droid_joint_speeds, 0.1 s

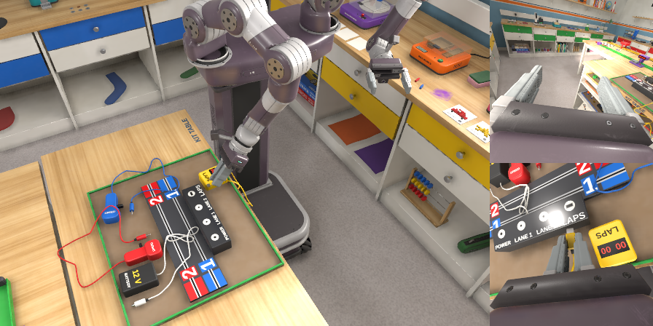R joints -19 64 39 106 70 -42 -121, 249 -271 80, 5 -65 -76, -98 10 -15, 15. L joints 78 77 -1 131 -102 -80 152, 306 306 271, 88 -46 -7, -47 -88 -2, 94. Torso joints 840. Base. Camera 1043 -536 1034, -62 29 -73, 44 90 -2

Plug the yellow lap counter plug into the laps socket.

[0.03, -0.37, 0.31, 0.04, -0.02, -0.09, 1.33, 1.00, 0.00, 0.00, 0.00, 0.00, 0.00, 0.00, 0.00, 0.00, 0.000, 0.000, 0.000, 0.00]
